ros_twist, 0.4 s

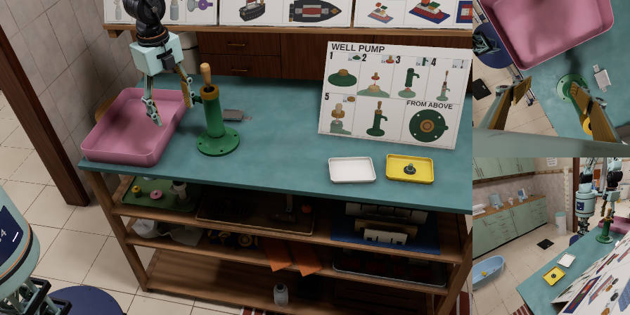R 443 502 171, 2 -1 -100, 55 84 0, 110. Base. Camera 981 -469 935, -25 69 -67, 96 25 -11

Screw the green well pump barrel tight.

twist: {linear: {x: 0.155, y: 0.142, z: -0.002}, angular: {x: 0.00, y: 0.00, z: 0.00}}
gripper: {position: 0.110}
cmd_vel: {linear: {x: 0.000, y: 0.000}, angular: {z: 0.000}}
